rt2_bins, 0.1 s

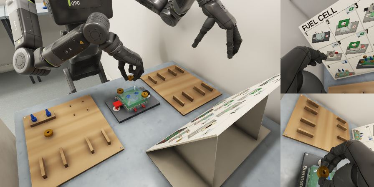R 443 19 97, 0 -1 -100, 31 95 -1, 16, tips 15 30 124, 24 63 125, 6 60 125, -10 42 56, -22 42 51. L 619 225 234, 0 0 -100, -94 -33 0, 96, tips 15 12 123, 21 -106 124, 4 -106 125, -13 -107 122, -28 -105 102. Base. Camera 889 -249 446, -63 45 -64, 56 83 3

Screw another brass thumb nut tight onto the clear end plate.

0 128 130 127 128 128 130 251 128 128 128 128 128 128 128 128 128 128 128 128 128 128 128 128 128 128 128 128 128 0 128 128 128 128 128 128 128 128 128 128 128 128 128 128 128 128 128 128
